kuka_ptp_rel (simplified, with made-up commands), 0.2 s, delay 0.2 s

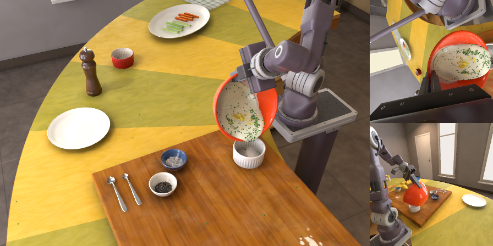R joints -23 5 24 121 -32 95 57, 334 -17 1184, -1 -75 -67, 0 67 -75, 4. Camera 798 703 1771, -30 -69 -66, -91 41 -1

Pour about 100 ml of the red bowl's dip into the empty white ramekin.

PTP_REL {A1 -0.41, A2 0.45, A3 0.24, A4 -0.14, A5 -0.14, A6 0.66, A7 0.78}
GRIP(0.5)
